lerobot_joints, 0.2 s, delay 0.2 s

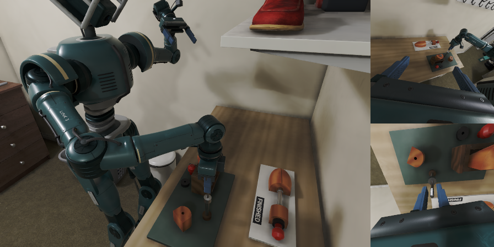R joints 72 26 -76 76 -107 92 -143, 539 -137 166, 0 0 -100, -20 98 0, 22. L joints 2 71 73 144 -61 96 32, 257 285 509, 72 -41 -56, -44 -89 10, 110. Torso joints 481. Base. Camera 698 -606 686, -38 77 -51, 90 43 -3
{"right_j1.pos": 71.8, "right_j2.pos": 26.0, "right_j3.pos": -75.9, "right_j4.pos": 76.4, "right_j5.pos": -107.4, "right_j6.pos": 91.9, "right_j7.pos": -143.3, "right_grip.pos": 20, "left_j1.pos": 1.5, "left_j2.pos": 71.5, "left_j3.pos": 73.1, "left_j4.pos": 143.7, "left_j5.pos": -61.0, "left_j6.pos": 95.8, "left_j7.pos": 32.4, "left_grip.pos": 100, "t1.pos": 480.9, "forward.pos": 0.0, "left.pos": 0.0, "turn_left.pos": 0.0}

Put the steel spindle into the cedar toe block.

{"right_j1.pos": 69.5, "right_j2.pos": 25.5, "right_j3.pos": -77.1, "right_j4.pos": 74.7, "right_j5.pos": -109.0, "right_j6.pos": 88.7, "right_j7.pos": -144.1, "right_grip.pos": 20, "left_j1.pos": 1.5, "left_j2.pos": 71.5, "left_j3.pos": 73.0, "left_j4.pos": 143.7, "left_j5.pos": -61.1, "left_j6.pos": 95.8, "left_j7.pos": 32.4, "left_grip.pos": 100, "t1.pos": 480.9, "forward.pos": 0.0, "left.pos": 0.0, "turn_left.pos": 0.0}
